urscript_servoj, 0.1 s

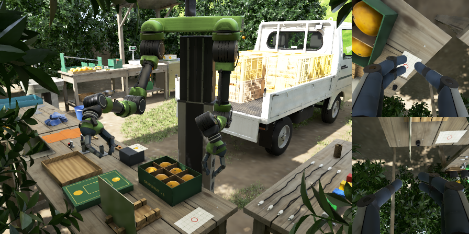R joints -4 37 75 19 -55 -141, 791 -48 1159, 25 69 -68, -94 33 -1, 30, tips 0 -24 145, 12 23 146, -12 23 147. L joints 2 -4 115 -34 -99 -94, 470 280 981, 20 -10 -97, -4 99 -11, 14, tips 0 16 145, 12 -15 147, -12 -15 147. Torso joints 752. Base. Camera 1524 578 1590, -87 -39 -30, -41 91 -1
servoj([-0.0704, 0.6436, 1.3121, 0.3244, -0.9642, -2.4675]) # right
rq_move(195) # right
set_thumb([0.000, -0.024, 0.145]) # right
set_index([0.012, 0.023, 0.146]) # right
set_middle([-0.012, 0.023, 0.147]) # right
servoj([0.0307, -0.0695, 2.0133, -0.6014, -1.7283, -1.6441]) # left
rq_move(227) # left
set_thumb([0.000, 0.016, 0.145]) # left
set_index([0.012, -0.015, 0.147]) # left
set_middle([-0.012, -0.015, 0.147]) # left
set_torso([0.752])
set_base([0.000, 0.000, 0.0000])

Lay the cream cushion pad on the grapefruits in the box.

servoj([-0.0708, 0.6413, 1.3068, 0.3252, -0.9575, -2.4699]) # right
servoj([0.0302, -0.0724, 2.0057, -0.6001, -1.7194, -1.6370]) # left
rq_move(228) # left
set_torso([0.727])
